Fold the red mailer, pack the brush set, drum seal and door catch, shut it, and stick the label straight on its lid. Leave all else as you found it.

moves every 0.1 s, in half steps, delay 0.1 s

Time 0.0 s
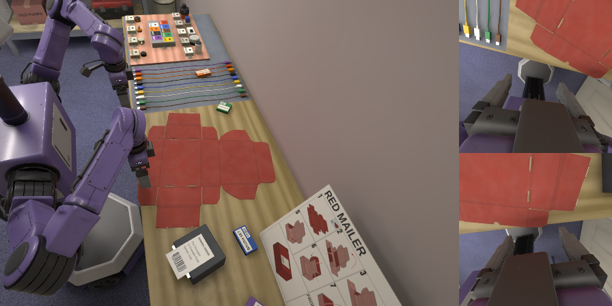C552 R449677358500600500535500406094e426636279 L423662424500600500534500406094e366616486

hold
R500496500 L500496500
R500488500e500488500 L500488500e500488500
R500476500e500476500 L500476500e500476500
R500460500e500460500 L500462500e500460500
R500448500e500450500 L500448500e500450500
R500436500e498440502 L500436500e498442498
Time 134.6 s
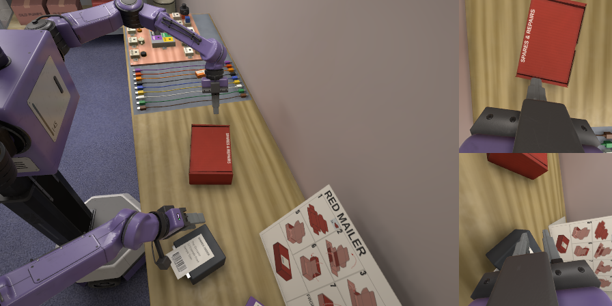C552 R492680317569559541559421514030e387621250 L505675430510590458401507492000e424613488

R425484380514488433500
R425486380514488433500e408448515
R429498389513488439500e443474512
R436520405512488447500e475504504 L502500500
R454562432509492465500e520530493
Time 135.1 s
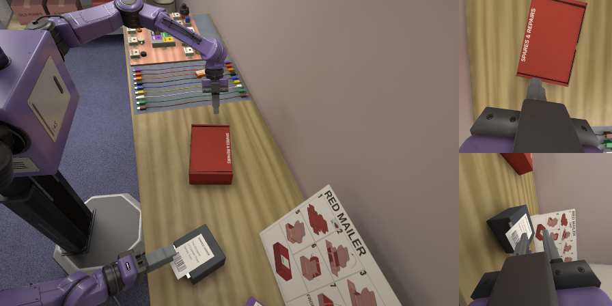C552 R477679295583521552519402509030e369613252 L505675430510590459401507492000e424613488

R473592460506496481500
R489582484
hold
R500520500
hold
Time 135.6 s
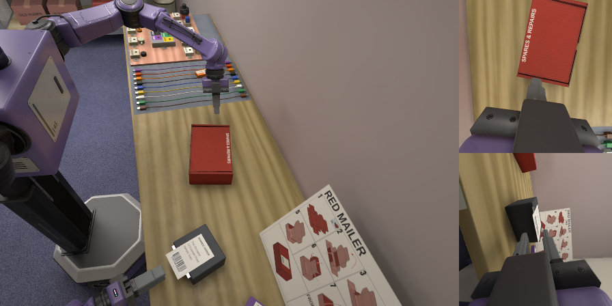C552 R474691290583512554510401507030e376619250 L505675430510591459401507492000e424613488

hold
hold
hold
hold
L496500499
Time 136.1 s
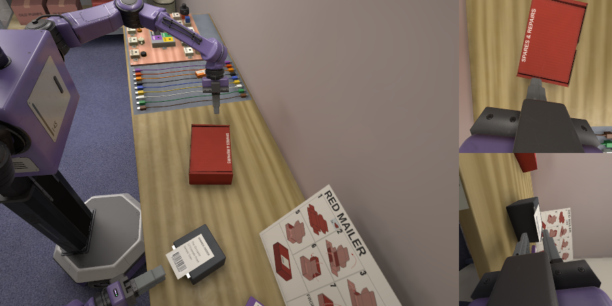C552 R474692290583512554510401507030e376620250 L505675430510591459401507492000e424613488

L496498499
R500500500
hold
hold
R518500512
R532498522
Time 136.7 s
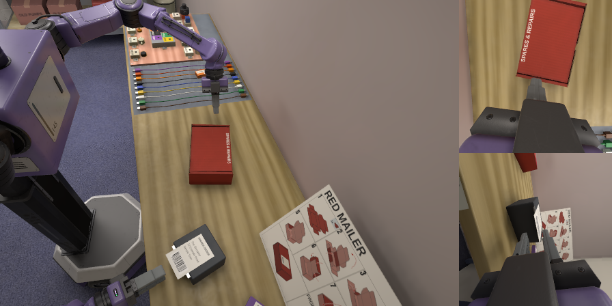C552 R474692290583512554510401507030e376620250 L505675430510590459401507492000e424613488

R542498528
R538500525
R527500517
hold
R506500503
